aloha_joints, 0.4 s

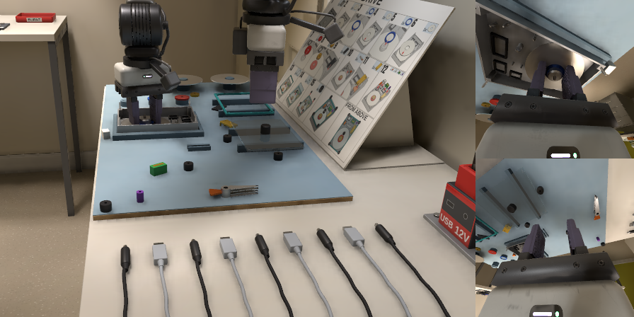R joints -10 25 -54 109 6 -82 57, 175 -108 136, 0 0 -100, 0 -100 0, 41. L joints -22 17 -70 84 -17 -62 17, -41 46 31, 0 0 -100, -88 -47 0, 30. Torso joints 672. Base. Camera 144 -859 347, 0 92 -40, 100 2 3
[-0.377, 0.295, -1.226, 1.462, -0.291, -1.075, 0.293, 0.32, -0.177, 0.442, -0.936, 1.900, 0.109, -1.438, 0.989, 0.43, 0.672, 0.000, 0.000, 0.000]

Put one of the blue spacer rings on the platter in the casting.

[-0.377, 0.295, -1.226, 1.461, -0.291, -1.075, 0.293, 0.43, -0.177, 0.442, -0.936, 1.900, 0.109, -1.438, 0.989, 0.43, 0.672, 0.000, 0.000, 0.000]
